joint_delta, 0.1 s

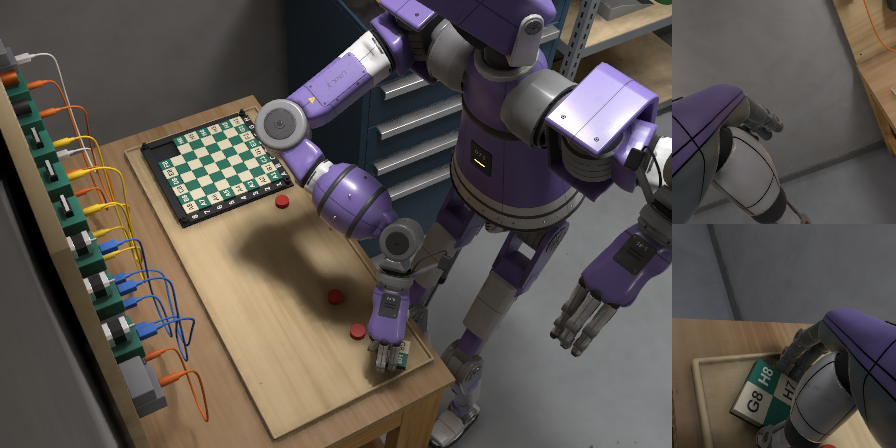R joints 86 13 -110 111 23 -66 81, 357 111 22, 1 1 -100, 81 59 1, 53, tips 15 11 124, 24 79 125, 6 79 126, -10 40 66. L joints 84 108 -26 124 106 -85 24, 302 385 433, 0 0 -100, -100 0 0, 96, tips 15 12 123, 21 -106 124, 4 -106 125, -13 -107 122. Torso joints 497. Base. Camera 914 570 1260, -42 -47 -77, -76 65 2

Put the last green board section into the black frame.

R500500500500500500500483t501516499i499495500m500495499r500500497
